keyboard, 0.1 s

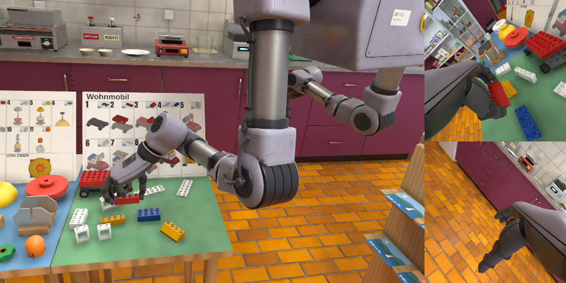R 315 448 1222, 0 100 0, -52 0 86, 96, tips 15 -12 123, 26 105 124, 5 106 125, -16 106 122, -40 102 103. L -192 504 681, 0 100 0, 97 0 26, 57, tips 14 -11 124, 24 -83 125, 5 -84 125, -12 -43 56, -28 -40 50. Base. Camera 597, 3 43 90, 100 -7 0

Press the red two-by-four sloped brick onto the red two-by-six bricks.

L> a3 f1 w7 e4 x15
